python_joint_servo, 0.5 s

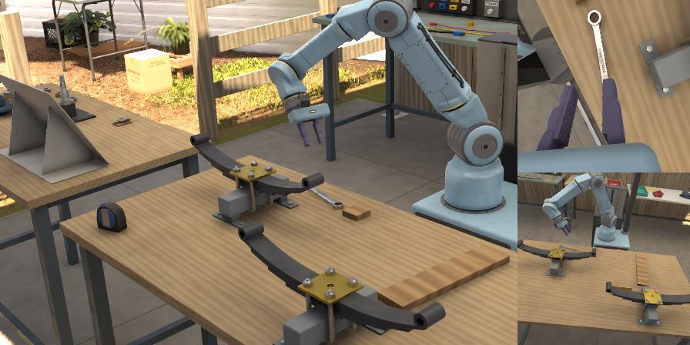R joints 30 28 -32 104 7 98 -2, 378 -285 147, 14 53 -84, 97 -25 0, 29. Torso joints 477. Camera 1645 1115 824, -57 -73 -37, -77 64 -7
arm.servo_j([0.521, 0.489, -0.553, 1.808, 0.114, 1.712, -0.038])
arm.gripper.move(0.029)
torso.move(0.477)

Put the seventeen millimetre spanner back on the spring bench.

arm.servo_j([0.523, 0.485, -0.551, 1.803, 0.108, 1.721, -0.038])
